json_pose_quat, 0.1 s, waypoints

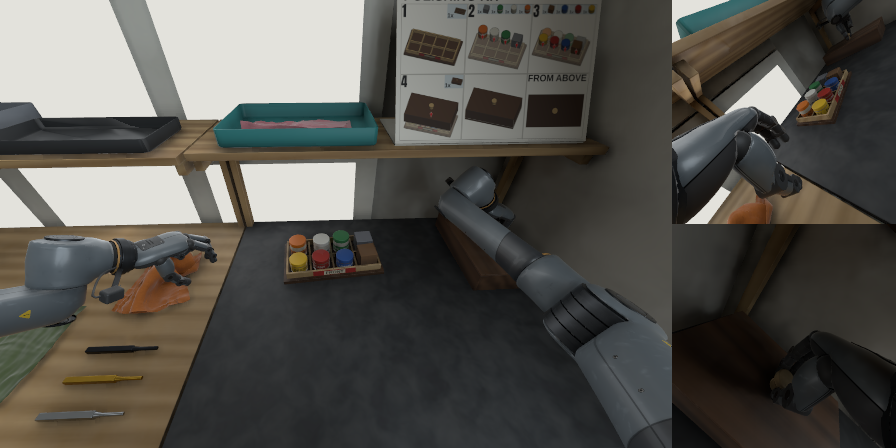R 729 -408 84, 2 -9 -100, 26 -96 9, 13, tips 17 28 123, 25 61 125, 6 55 124, -13 41 58. L 514 341 127, 26 -17 -95, -80 51 -31, 53, tips 17 -12 124, 27 -81 125, 6 -81 125, -13 -40 66. Base. Head 3 38. Camera 137 4 564, 79 4 -62, 5 -100 0
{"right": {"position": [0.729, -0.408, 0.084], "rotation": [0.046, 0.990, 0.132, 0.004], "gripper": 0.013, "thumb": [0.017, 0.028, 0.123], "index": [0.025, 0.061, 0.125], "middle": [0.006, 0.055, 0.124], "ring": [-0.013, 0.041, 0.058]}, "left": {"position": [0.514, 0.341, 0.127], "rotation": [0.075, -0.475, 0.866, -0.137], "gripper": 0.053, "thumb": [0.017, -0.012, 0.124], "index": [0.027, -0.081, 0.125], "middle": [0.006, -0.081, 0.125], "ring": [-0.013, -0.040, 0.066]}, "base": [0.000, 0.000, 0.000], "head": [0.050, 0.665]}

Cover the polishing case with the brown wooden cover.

{"right": {"position": [0.729, -0.407, 0.086], "rotation": [0.046, 0.990, 0.132, 0.005], "gripper": 0.000, "thumb": [0.019, 0.044, 0.118], "index": [0.024, 0.051, 0.121], "middle": [0.006, 0.048, 0.120]}, "left": {"position": [0.514, 0.342, 0.127], "gripper": 0.054, "thumb": [0.016, -0.013, 0.124], "index": [0.026, -0.082, 0.125]}}
